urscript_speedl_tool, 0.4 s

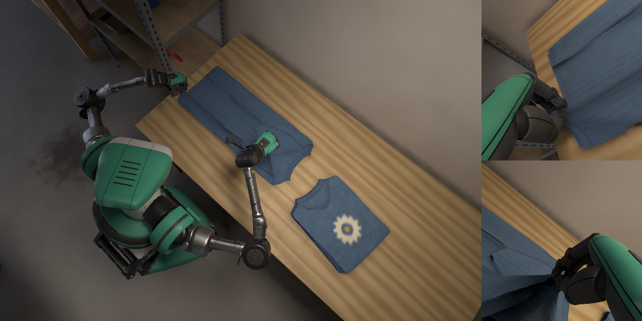R 106 1107 435, 16 97 20, 61 -26 75, 0, tips 15 48 121, 22 57 125, 4 55 124, -12 51 121, -28 53 109. L -281 1199 741, -1 100 -2, -67 -3 -74, 0, tips 14 -50 120, 22 -57 126, 3 -57 125, -13 -50 122, -28 -52 109. Base. Camera 2077, 0 95 31, 100 0 0

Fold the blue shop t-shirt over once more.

speedl(in_tool([-0.001, 0.068, 0.062, 0.11, 0.00, 0.00]), a=5) # right
rq_move(255) # right
set_thumb([0.000, 0.000, 0.000]) # right
set_index([0.000, 0.000, 0.000]) # right
set_middle([0.000, 0.000, 0.000]) # right
set_ring([0.000, 0.000, 0.000]) # right
set_little([0.000, 0.000, 0.000]) # right
speedl(in_tool([-0.003, -0.032, 0.015, -0.07, 0.00, 0.00]), a=5) # left
rq_move(255) # left
set_thumb([0.000, 0.000, 0.000]) # left
set_index([0.000, 0.000, 0.000]) # left
set_middle([0.000, 0.000, 0.000]) # left
set_ring([0.000, 0.000, 0.000]) # left
set_little([0.000, 0.000, 0.000]) # left
set_base([0.000, 0.000, 0.000])
